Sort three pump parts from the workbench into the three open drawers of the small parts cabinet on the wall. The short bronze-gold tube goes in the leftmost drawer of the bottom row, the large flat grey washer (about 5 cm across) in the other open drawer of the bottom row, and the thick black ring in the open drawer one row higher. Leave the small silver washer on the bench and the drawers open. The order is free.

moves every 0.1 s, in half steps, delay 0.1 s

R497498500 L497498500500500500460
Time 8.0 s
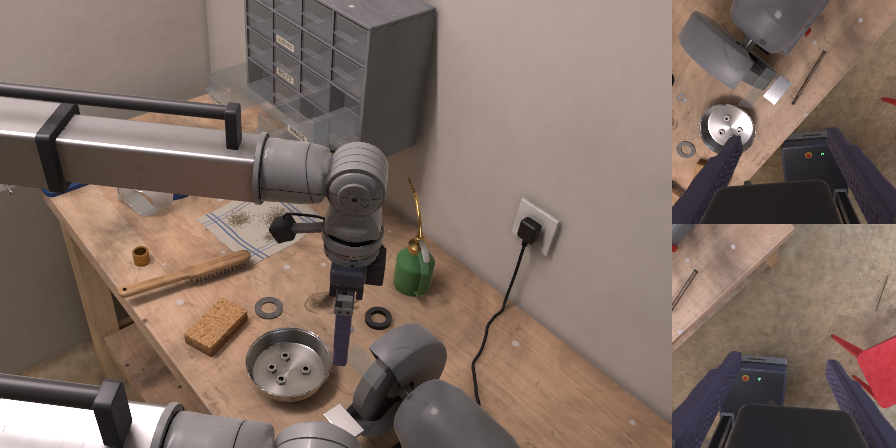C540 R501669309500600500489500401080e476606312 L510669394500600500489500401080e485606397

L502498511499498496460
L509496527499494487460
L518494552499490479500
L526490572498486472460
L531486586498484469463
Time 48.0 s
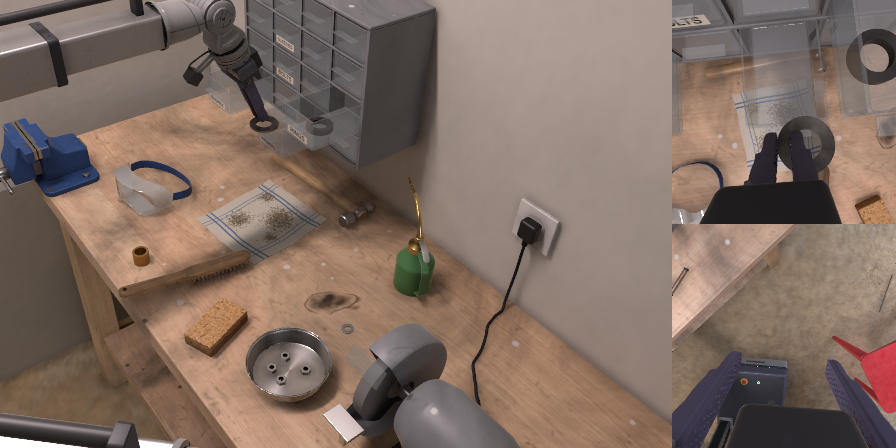C540 R501681309500600500489500401080e476618312 L477677540529593522562500421011e439618509

L561496558
L542496537
L519496515
hold
L497496497
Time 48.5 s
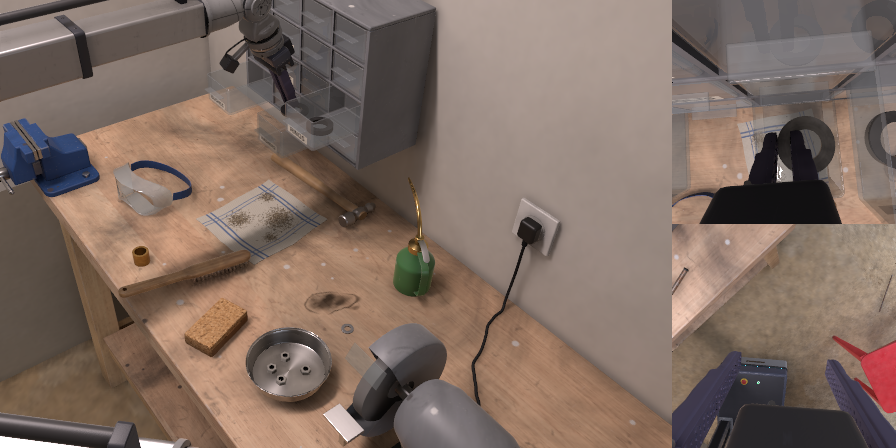C540 R501681310500600500489500401080e476618312 L487677549529593523562500422011e449618518

hold
hold
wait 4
R499502499 L500502497
R499514499e500518500 L500514497e503518500
R499532499e500532500 L499530499e503532500
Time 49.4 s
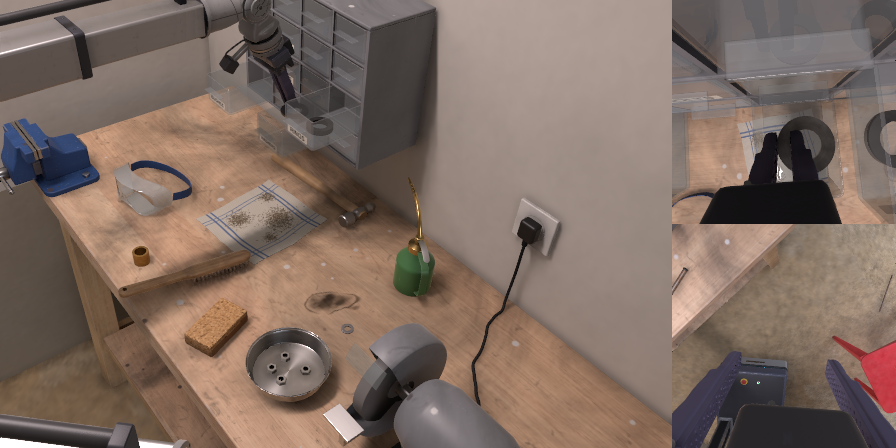C540 R501682309500600500489500401080e476620312 L487678549529593523562500422011e449620518

R499548499e500544500 L499546499e503544503
R499556499e500548500 L499554499e505548506
R499558499e500548500 L499558499e507548505
R499556499e500546500 L499554499e504546504
R499548499e500546500 L499544499e497546497
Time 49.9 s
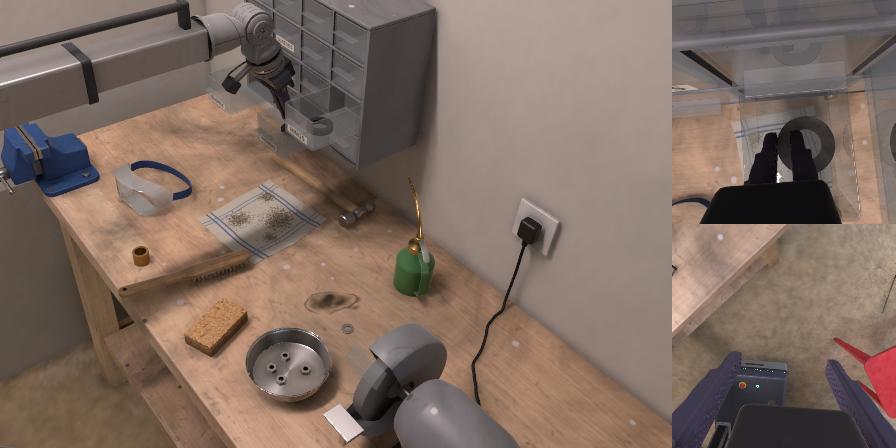C540 R501695309500600500489500401080e476632312 L487691549528593522562500422011e450632519

R499532499e500534500 L499528499e495534494
hold
hold
hold
hold
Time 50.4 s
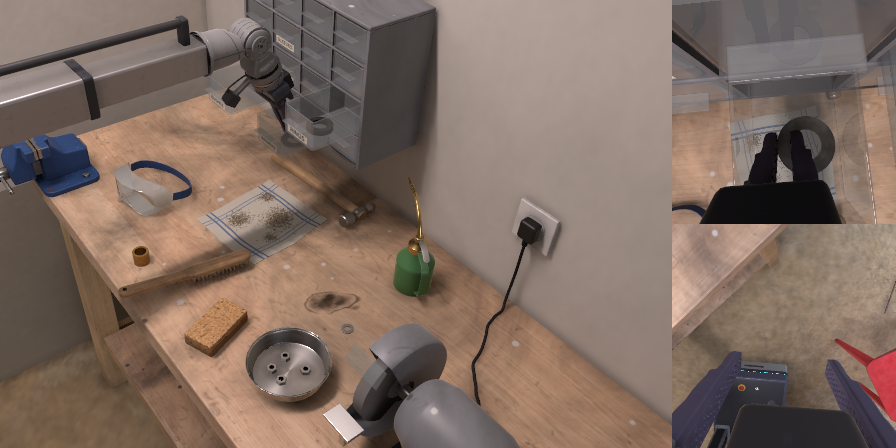C540 R501699309500600500489500401080e476636312 L487694549529593523562500422011e449636518

L499498499500500500510
hold
hold
hold
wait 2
R499496499 L499494499
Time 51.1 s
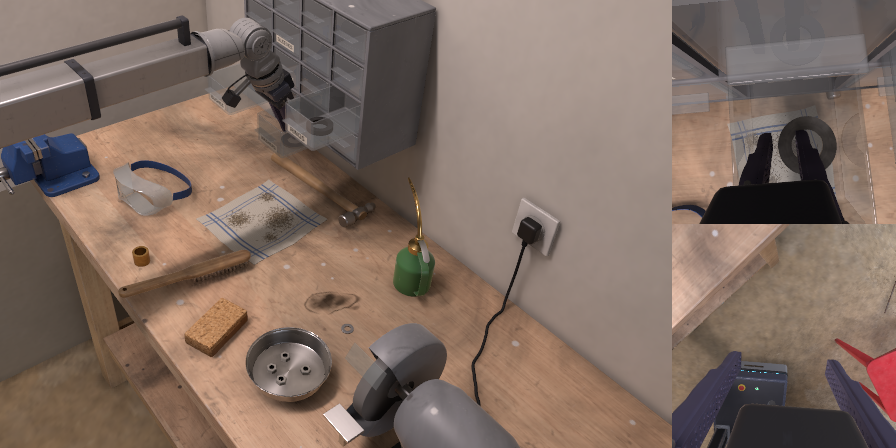C540 R501699309500600500489500401080e476636312 L487695549529593523562500422021e449636518

R499486499e500488500 L497486500e500488500
R499470499e500472500 L497470500e500472500
R497454497e500460500 L497452497e499460499
R496442498e500452500 L497440497e496452496
R497438497e500452500 L499436499e495452494
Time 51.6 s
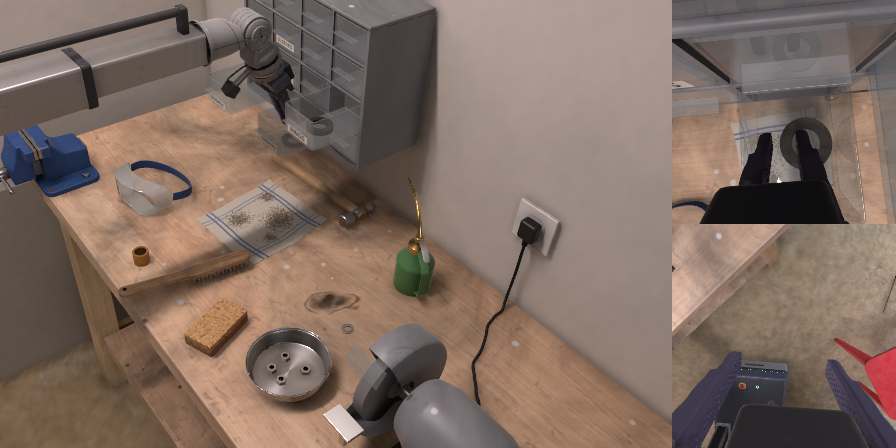C540 R500691309500600500489500401080e476629312 L487687549530593524562500422021e449629518

R499438499e500454500 L499438499e497454497
R499444499e500454500 L499446499e501454501
R499456499e500458500 L499460499e507458505
L499478499
hold
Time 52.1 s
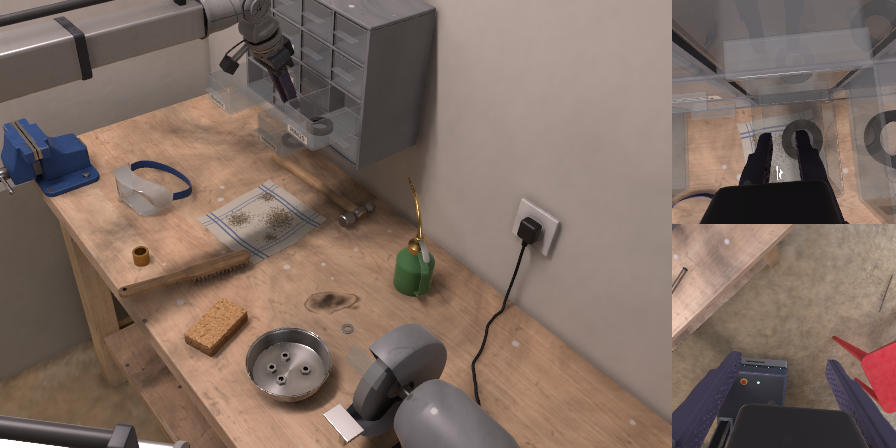C540 R500681309500600500489500401080e476618312 L487676549529593523562500422021e449618518

hold
hold
hold
L478494488501504499533
L457492474503508497500
L432488459505512493500
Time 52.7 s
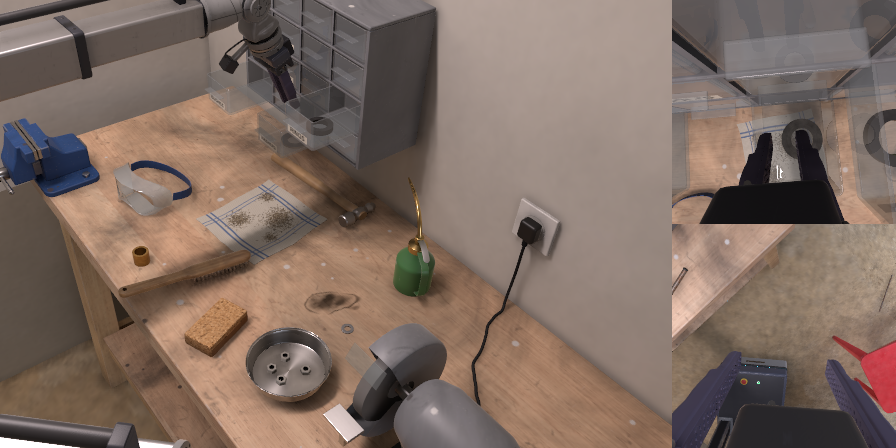C540 R501681309500600500489500401080e476618312 L484677547530592523561500421021e444618516

L418486450506516492500
L410486447506518492500
L410488447505518493500
L410490447505518493500
L412490446503518494500
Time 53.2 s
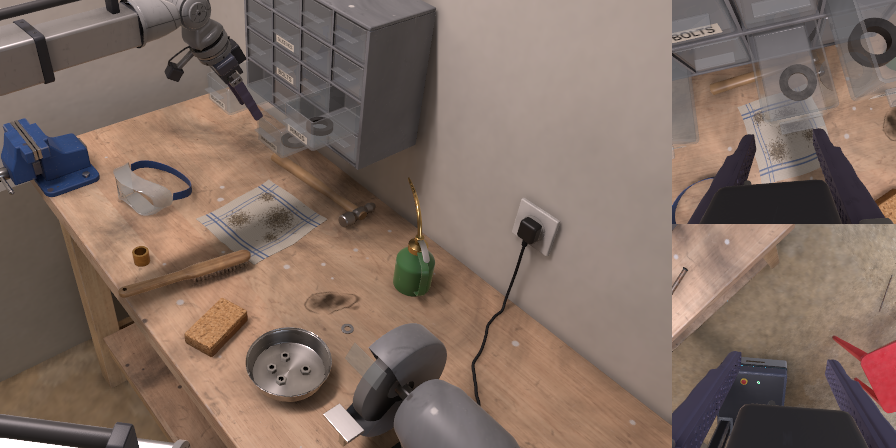C540 R500681309500600500489500401080e476618312 L463674535540589522549500413054e417618502

L410490447503518494500
L412490446503518494500
L409492446502518496500
L410494444500518497500
L409494446500518497500
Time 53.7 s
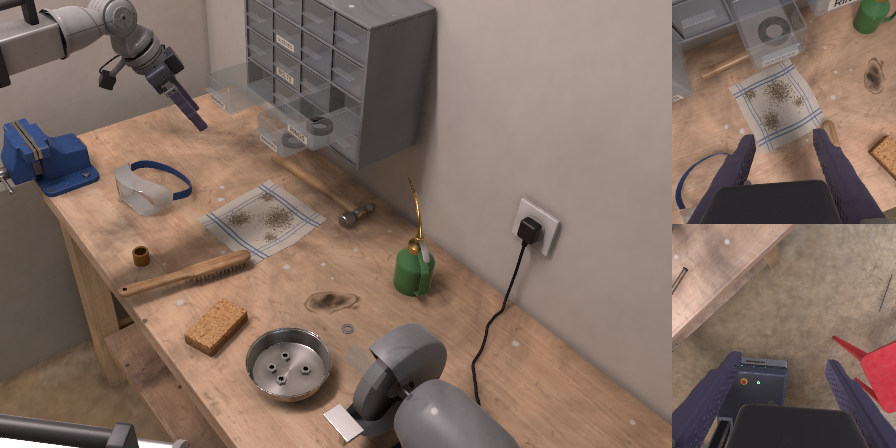C540 R500681309500600500489500401080e476618312 L440673521547586518534500406054e391618491

L409494446500518497500
L407494444500520497500
L413496447500518500500
L431498458500514500500
R500498500 L456500473499510501500
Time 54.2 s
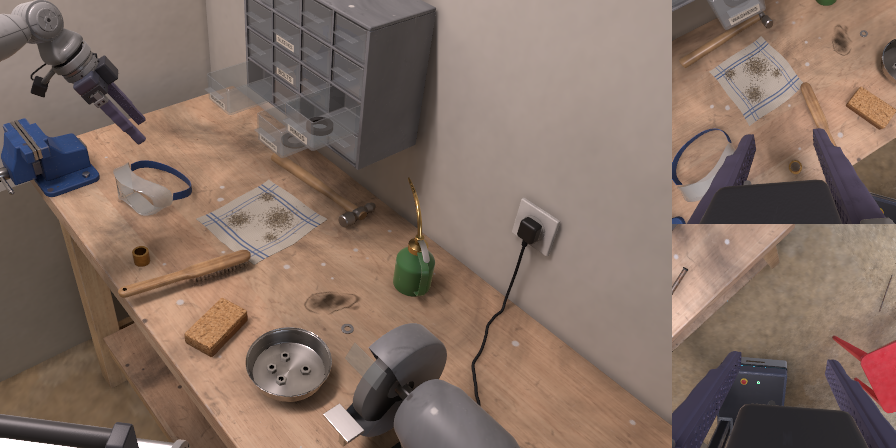C540 R500681309500600500489500401080e476618312 L417672508551585510519500402054e370618480

L478500488
hold
hold
hold
hold
hold
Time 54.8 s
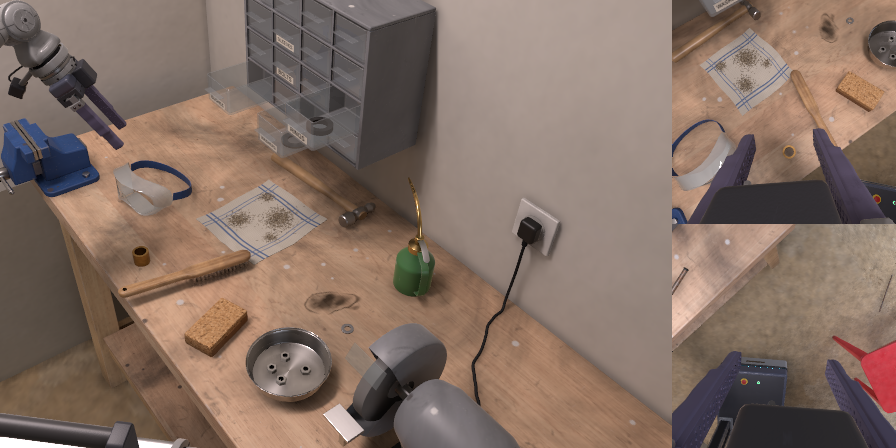C540 R500681309500600500489500401080e476618312 L413672506551585508516499401054e368618480

hold
R499504499 L499502499
R499512499e500514500 L499510499e499514499
R499522499e500524500 L499520499e499524499
R500530500e500532500 L501530499e501532499
R500540500e500540500 L501538499e501540499
R500548500e500544500 L500546500e503544500
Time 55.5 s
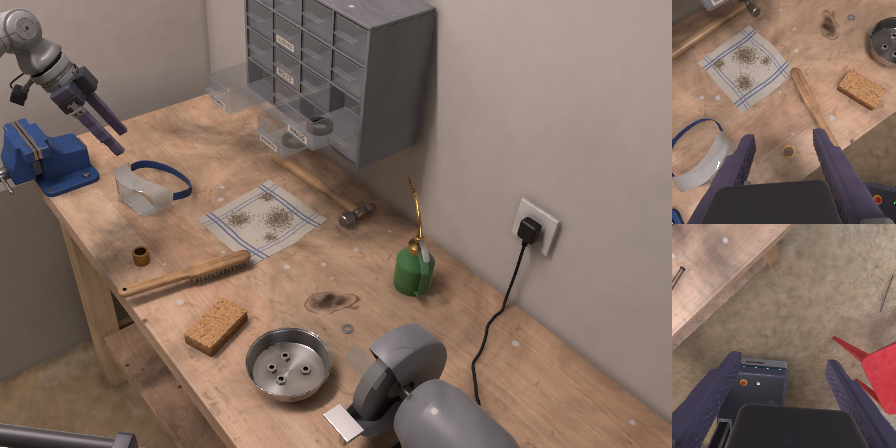C540 R500686309500600500489500401080e476625312 L413677506551585508516499401054e368625480

R499556499e500546500 L499554499e504546502
R499560499e500546500 L499558499e507546502
R499560499e500546500 L499556499e506546500
R500558497e501546499 L500554500502500496500e501546499
R501560499e501546499 L500554500e501546499
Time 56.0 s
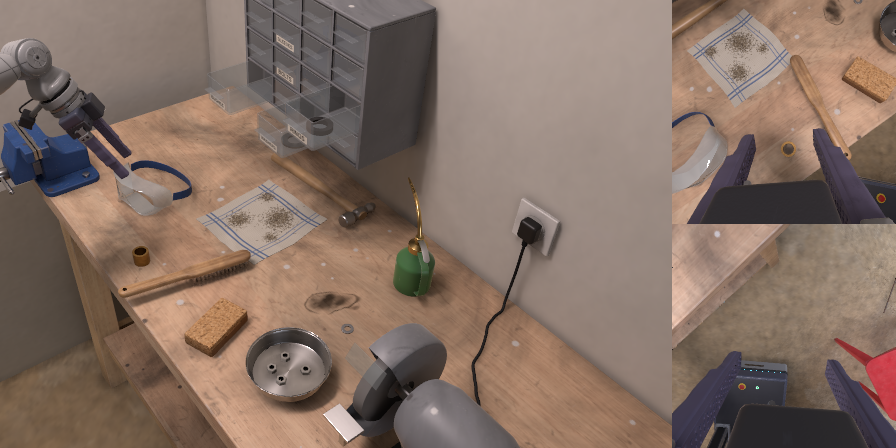C540 R500699309500600500489500401080e476637312 L413690506550586507516500401054e368637480

R500560500e500546500 L499554499e500546500
R500558500e500546500 L499554499e500546500
R499558499e500546500 L499552499e500546500
R499558499e500546500 L500552500e501546501
R499558499e500546500 L500554500e501546501
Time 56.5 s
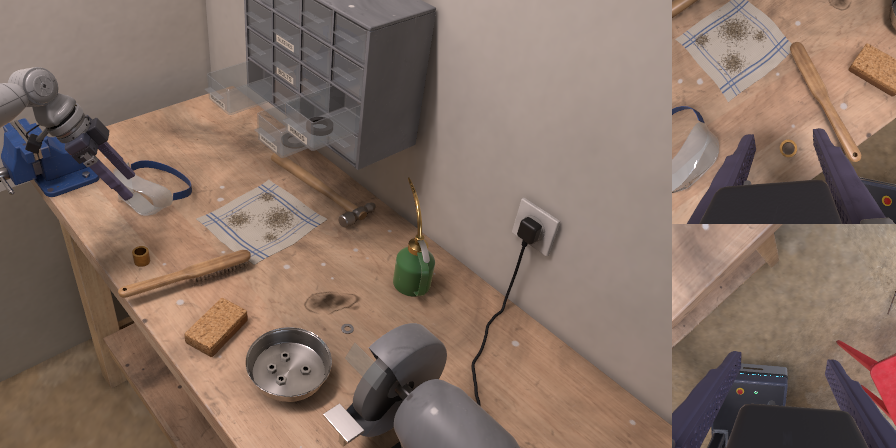C540 R500711309500600500489500401080e476650312 L413703506550586508516500401054e368650480

R500558500e500546500 L500554500e501546501
R500558500e500546500 L500552497e500546500
R500558500e500546500 L500552497e500546500
R499560499e500546500 L499554499e503546500
R499556499e500546500 L499552499e501546501
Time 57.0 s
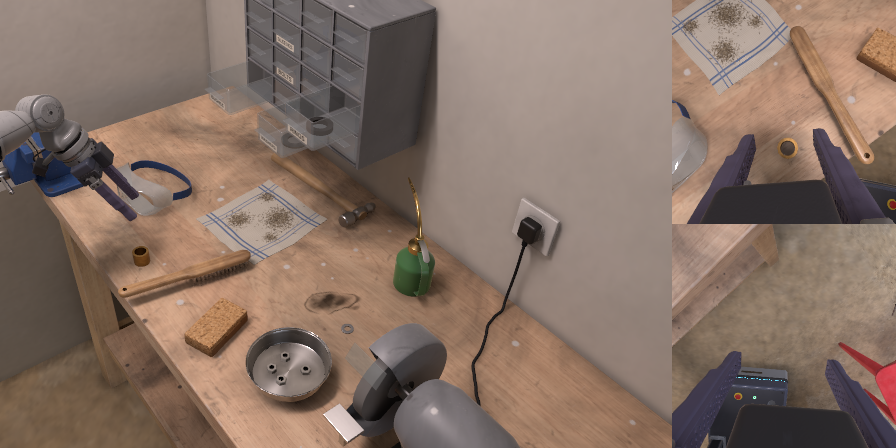C540 R500724309500600500489500401080e476662312 L413715506550586508516500401054e368662480

R499558499e500546500 L500552500e501546501
R500556500e500546500 L500552500e501546501
R500558500e500546500 L500554500e501546501
R500558500e500546500 L499552499e500546500
R499558499e500546500 L499552499e501546501
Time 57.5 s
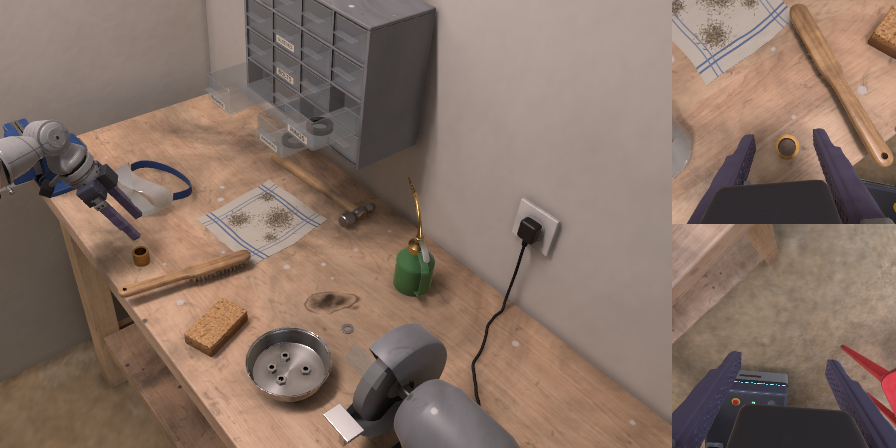C540 R500736310500600500489500401080e476675312 L413728506550586508516500401054e368675480

R499556499e500546500 L499550499e500546500
R500550497e500546500 L500546500e497546500
R501540499e501542499 L500536500e494542500
R500528500e500530500 L499524499e497530500
R500512500e500514500 L499512499e499514499
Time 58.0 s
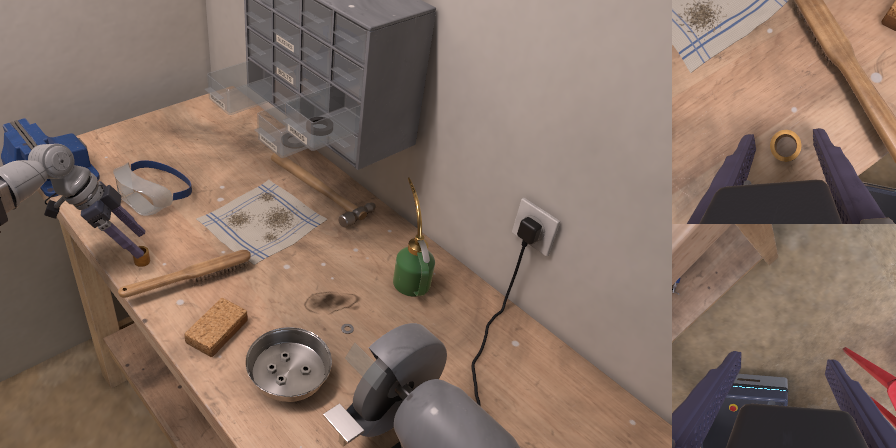C540 R500748309500600500489500401080e476686312 L413739506552585508516500401054e367686479

R499502499
R499498499
hold
hold
L499504499500500506500
L499510499500500511500
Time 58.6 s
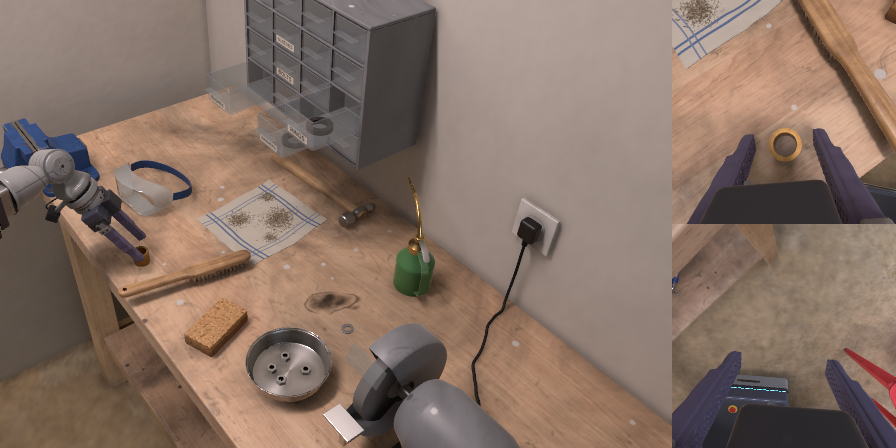C540 R500749309500600500489500401080e476686312 L413740506550586508516500401054e368686480

L501514499498500515500
L500514500497500517500
L500514500497500517500
L500512500498500515500
L500508497498500510500
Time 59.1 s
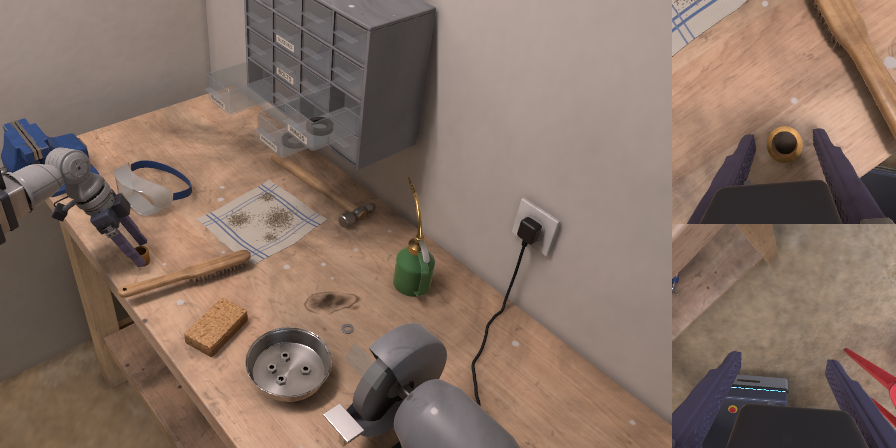C540 R500749309500600500489500401080e476686312 L413744506538592506516500401054e375686482

L499502499498500507500
L499500499
hold
hold
L499498499500500500460
L500498500500500500460
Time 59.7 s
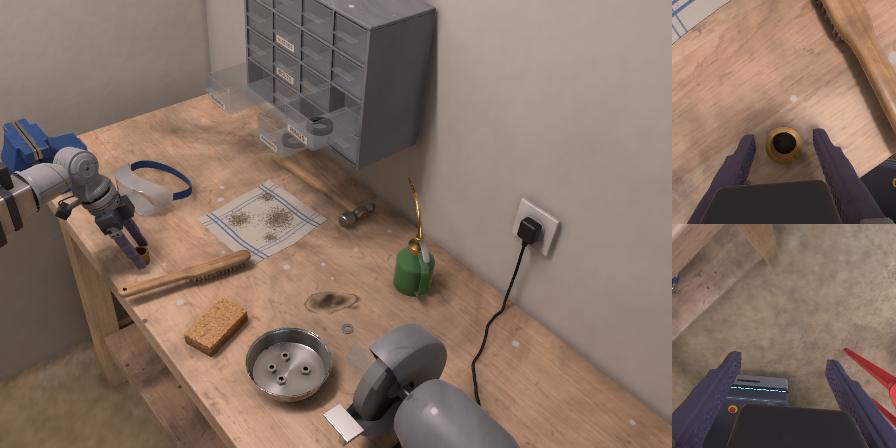C540 R500749309500600500489500401080e476686312 L413745505535593505516500401054e376686482

L500498500500500500460
L500498500500500500460
L499498499500500500460
hold
hold
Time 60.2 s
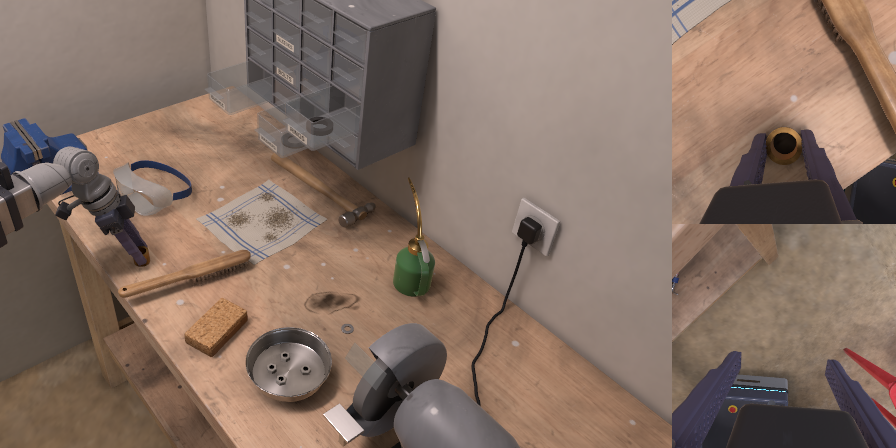C540 R500749309500600500489500401080e476686312 L413745506535594505516500401031e376686482

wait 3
R500496500 L500496500
R500490500 L500490500
R500482500e500484500 L500480497e499484499
R499472499e500474500 L500470497e499474499
R499462499e500464500 L499462499e499464499
R499454499e500458500 L500454500e497458500
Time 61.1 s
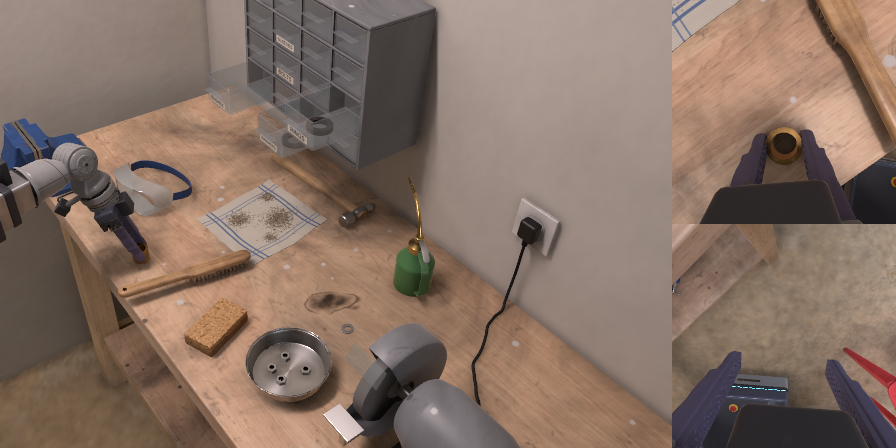C540 R500745309500600500489500401080e476681312 L413741505535593505516500401031e376681482

R499448499e500454500 L499446499e496454498
R499440499e500454500 L499440499e492454497
R499440499e500454500 L499438499e492454497
R500438500e500454500 L500440500e494454500
R500436500e500454500 L500438500e496454498
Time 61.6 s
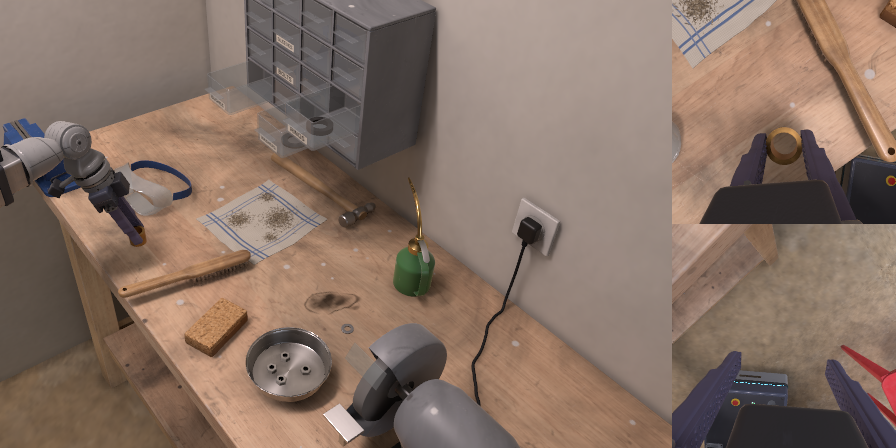C540 R500733309500600500489500401080e476669312 L413728505537593506516500401031e376669482

R500438500e500454500 L500440500e497454500
R499438499e500454500 L499440499e499454499
R499440499e500454500 L499442499e499454499
R500438497e500454500 L499440499e499454499
R501438499e501454499 L499440499e499454499
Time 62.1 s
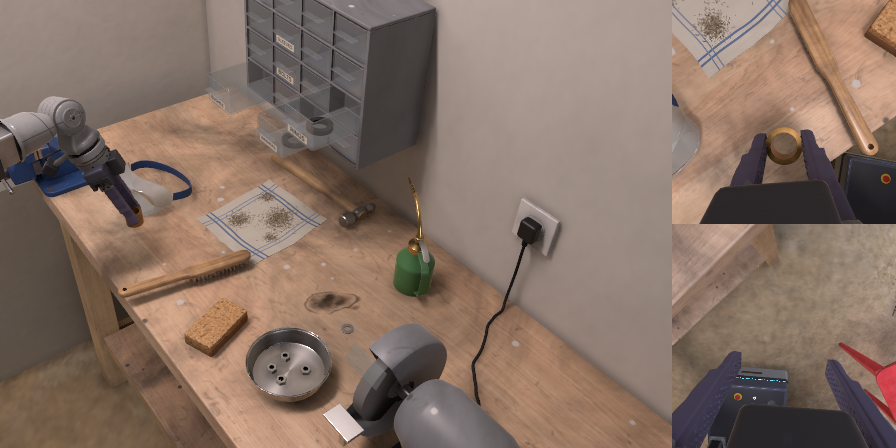C540 R500720309500600500489500401080e476656312 L413716506537593506516500401031e376656482

R500440500e500454500 L499440499e499454499
R499440499e500454500 L499442499e499454499
R499438499e500454500 L500440500e500454500
R499440499e500454500 L500442500e500454500
R500438500e500454500 L499438499e497454500
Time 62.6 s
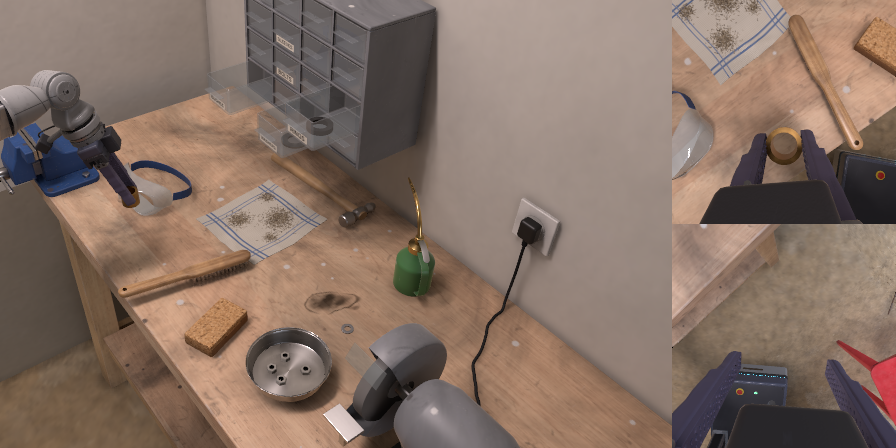C540 R500708309500600500489500401080e476644312 L413703506537593506516500401031e376644482

R500440500e500454500 L499440499e497454497
R499438499e500454500 L499440499e499454499
R499438499e500454500 L501440499e499454499
R499440499e500454500 L500442497e499454499
R500438500e500454500 L499440499e499454499
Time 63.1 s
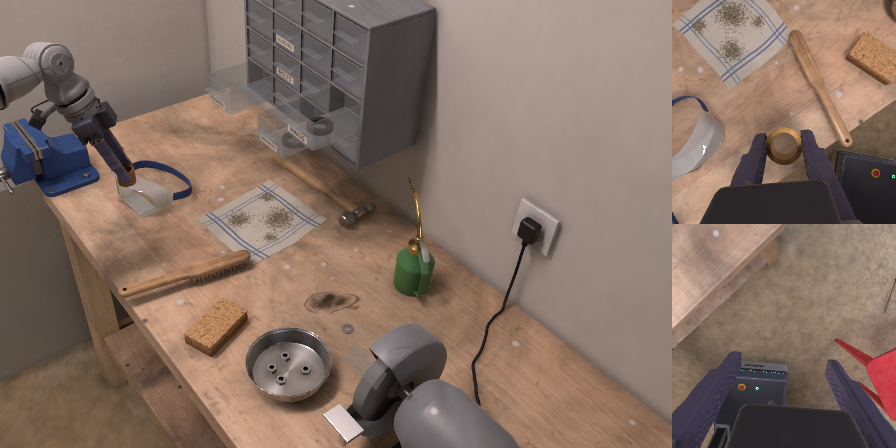C540 R500695309500600500489500401080e476631312 L413691506537593506516500401031e376631482

R499438499e500454500 L499440499e497454500
R499440499e500454500 L500442500e497454500
R499442499e500454500 L500444500e500454500
R500450500e500454500 L499450499e504454502
R500458500e500460500 L499460499e503460500
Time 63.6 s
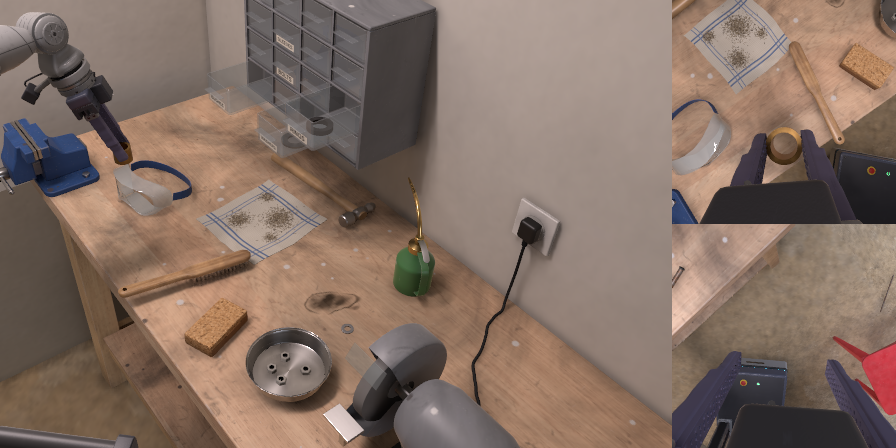C540 R500683309500600500489500401080e476619312 L413678506536593505516500401031e376619482

R499472499e500474500 L499472499e503474500
R500486497e500488500 L499486499e500488500
hold
hold
hold
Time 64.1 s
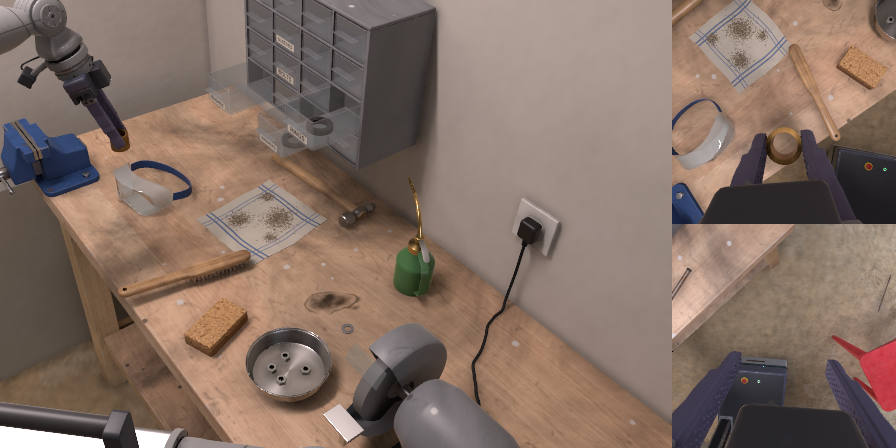C540 R501678309500600500489500401080e476615312 L413674505535594505516500401031e376615482

L512498519500496500500
L525496545500492500500
L541498571500486500500
L549498585500484500500
L553498593500482500500
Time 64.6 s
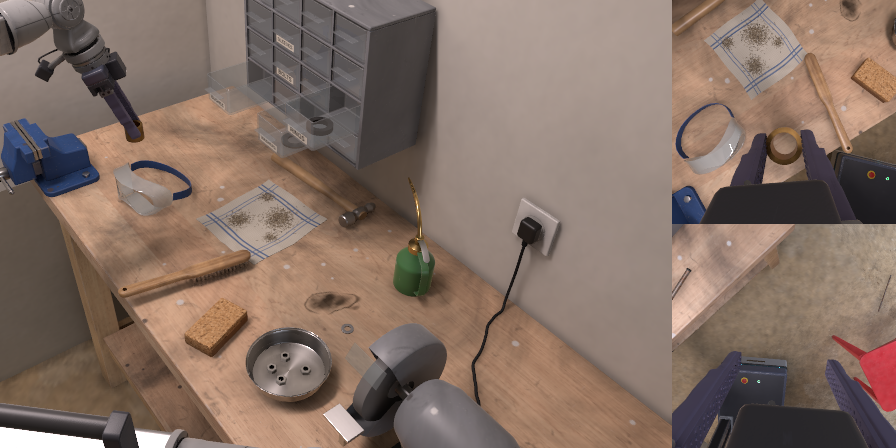C540 R500678309500600500489500401080e476615312 L421674518534594508524500403031e384615493

L553496595501482499500
L553496595501482499500
L552496594501482499500
L552498594500482500500
L553498595500482500500
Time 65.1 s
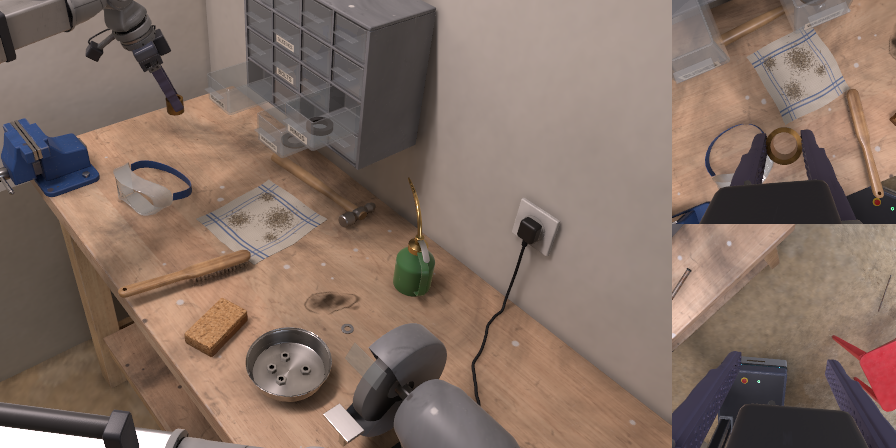C540 R501678309500600500489500401080e476615312 L435674543533594513539500408031e399615514

L554498594500482500500
L553496593501482499500
L552496594503482500500
L552496594501482499500
L553496593500482500500
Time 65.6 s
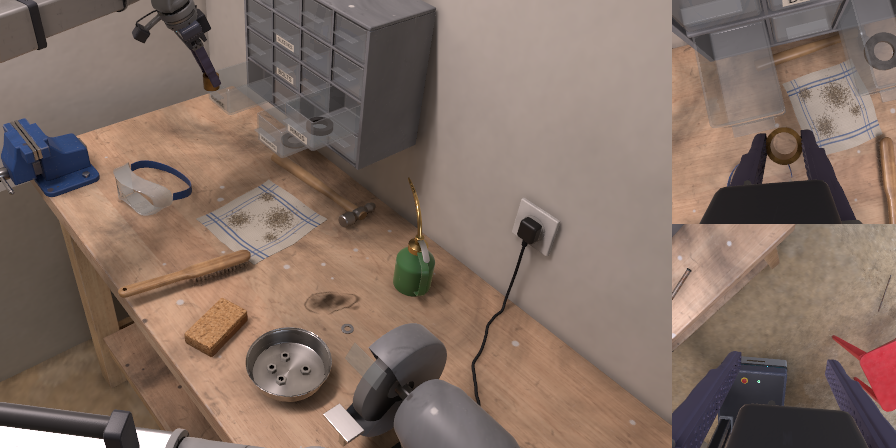C540 R501678309500600500489500401080e476615312 L449674568530594519553500415031e415615536

L549496588500482500500
L540496569500486500500
L527496546501490499500
L512494522
hold
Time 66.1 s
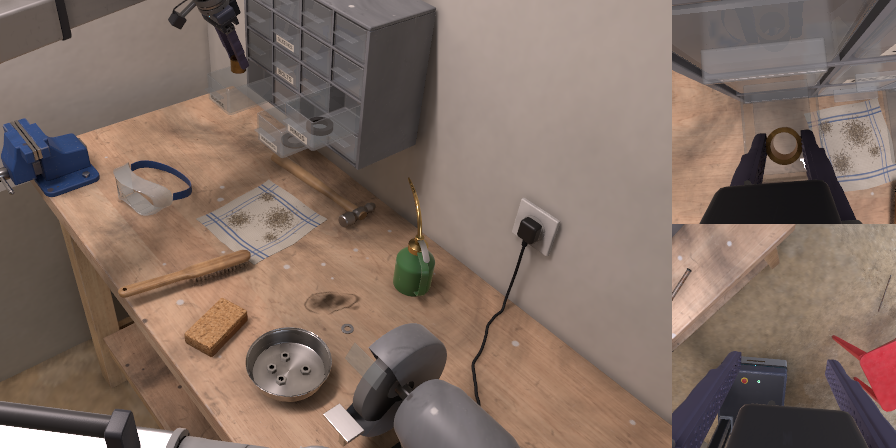C540 R501678310500600500489500401080e476615312 L458674584528593522562500422031e426615550

L497496497
hold
hold
R499502499 L499502499
R499516499e500518500 L499514499e501518499
R499532499e500534500 L499530499e501534499
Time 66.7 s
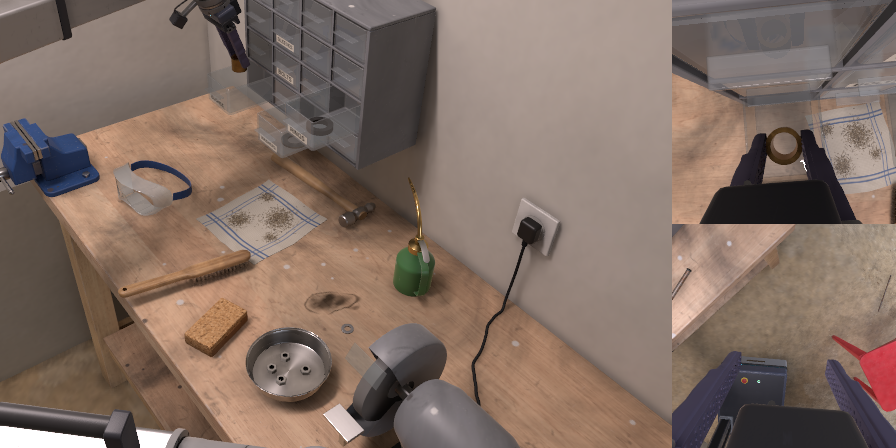C540 R501678310500600500489500401080e476616312 L458674584528593522562500422031e425616550

R499548499e500544500 L499546499e504544502
R499556499e500548500 L500554497e507548505
R499558499e500546500 L499554496500500500500e506546503
R497556497e500546500 L497554497e504546502
R497550497e500546500 L499544499e499546499
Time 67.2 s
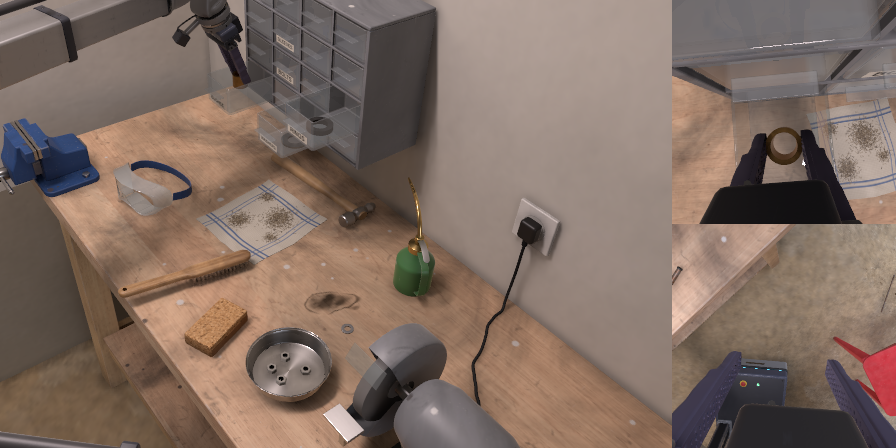C540 R501690310500600500489500401080e476629312 L458686584527594521562500422031e426629550

R497534497e500536500 L499530499e496536496
hold
hold
hold
hold
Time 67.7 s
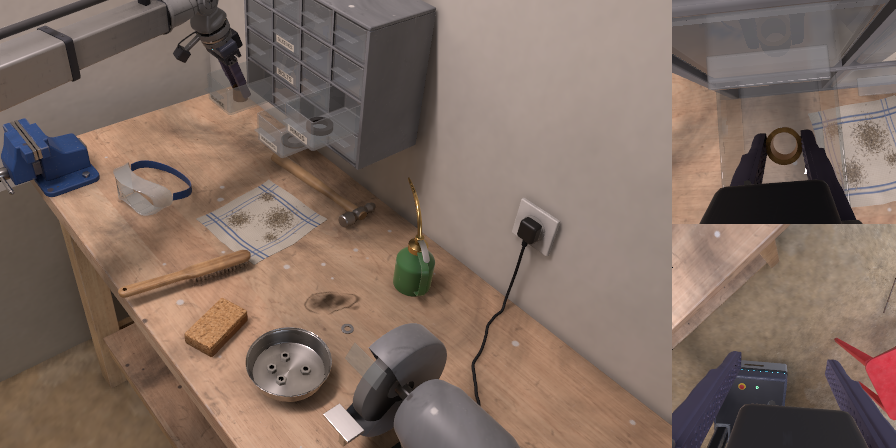C540 R500696310500600500489500401080e476633312 L458692584528594522562500422031e426633550

R500498497
L499496499500500500511
hold
R499498499
hold
hold
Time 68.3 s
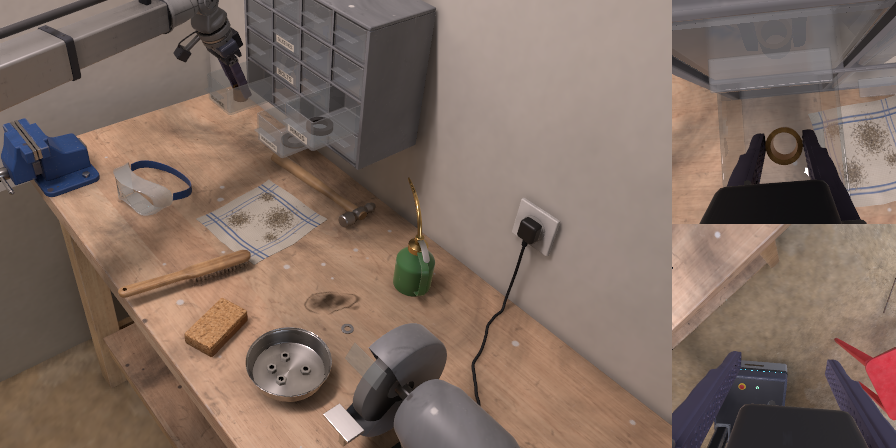C540 R500696309500600500489500401080e476633312 L458692584528594522562500422042e426633550

hold
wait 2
R499494499 L499492496
R499482499e500484500 L499480496e500484497
R499464499e500468500 L499462499e500468497
R499450499e500456500 L499446499e497456497
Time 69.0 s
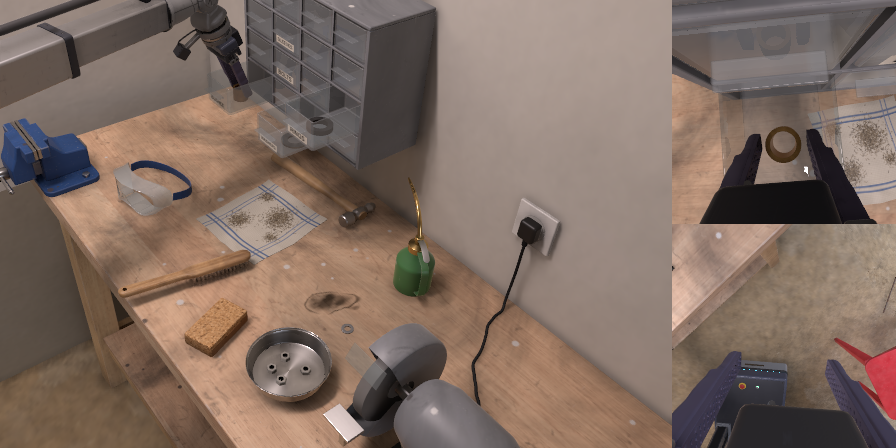C540 R501693310500600500489500401080e476630312 L458689584528594522562500422042e426630550

R497442497e500452500 L499440499e496452496
R497444497e500454500 L497442497e496454496
R500452497e500454500 L499450499e501454501
R500468497e501470499 L499466499e504470502
hold
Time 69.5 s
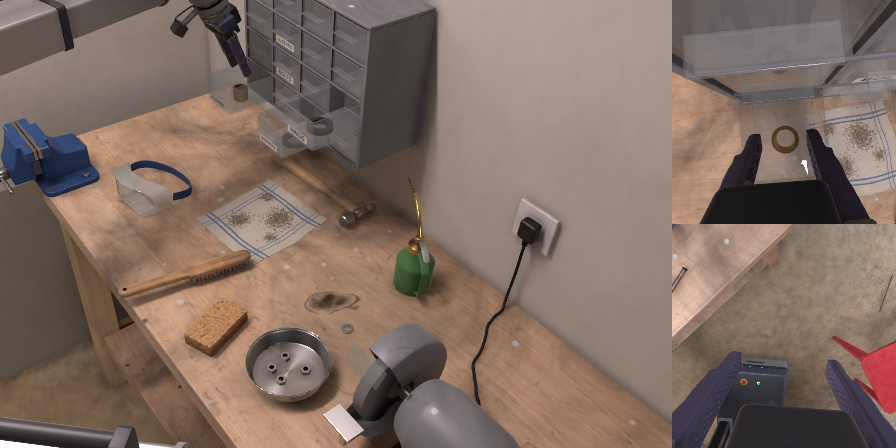C540 R501681309500600500489500401080e476618312 L458677584528594522562500422042e426618550

hold
R499500499
hold
hold
L481496482500500500538
L460496466
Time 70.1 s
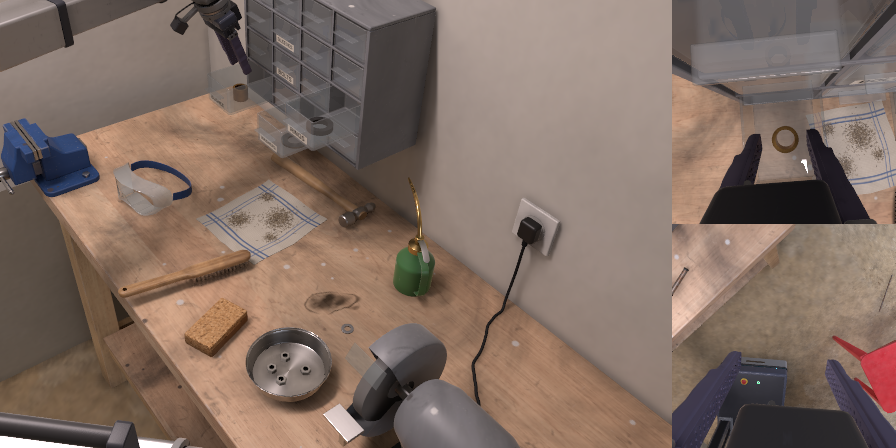C540 R500681310500600500489500401080e476618312 L458677584528594522562500422042e425618549

L435496448
L422496436
L415496432
L418496435
L435498448
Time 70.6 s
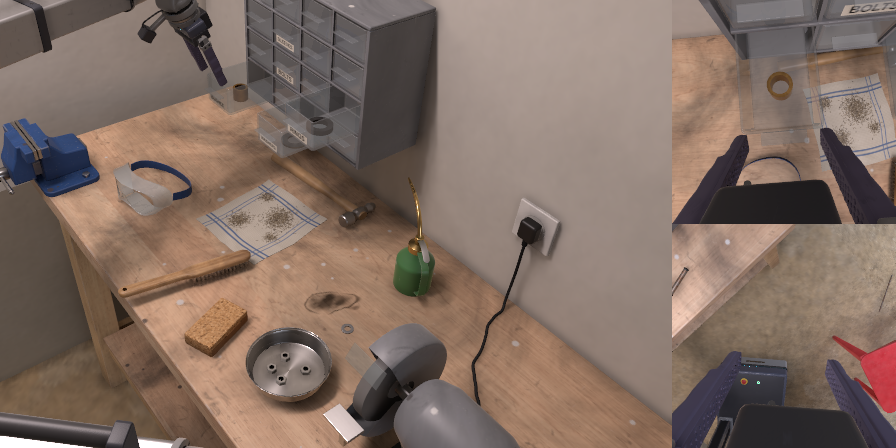C540 R500681309500600500489500401080e476618312 L440677570528593522562500422077e406618533

L457498466
L478498482
hold
hold
hold
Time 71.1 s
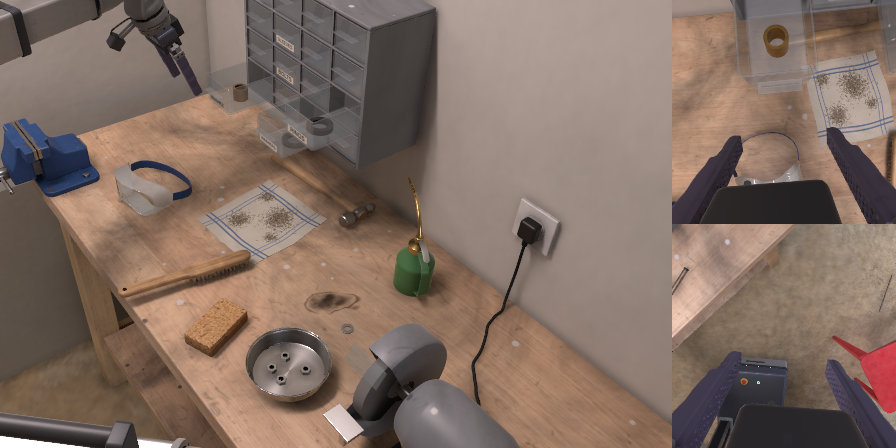C540 R500681309500600500489500401080e476618312 L432677564528594522562500422080e401618529

hold
hold
hold
hold
hold
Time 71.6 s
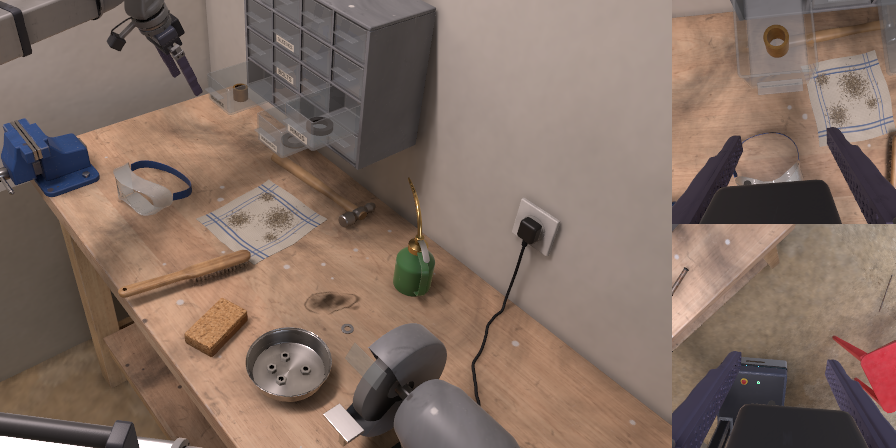C540 R500681309500600500489500401080e476618312 L433677564528594522562500422080e401618529

hold
hold
hold
hold
hold
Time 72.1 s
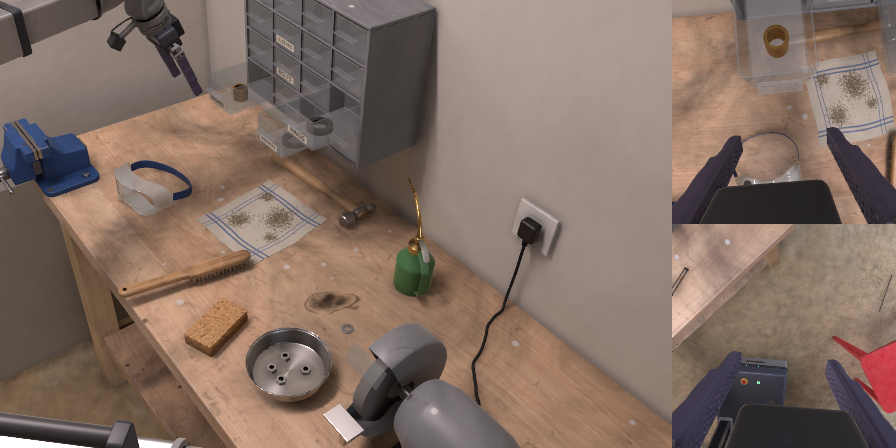C540 R500681309500600500489500401080e476618312 L433677564528594522562500422080e401618529

done
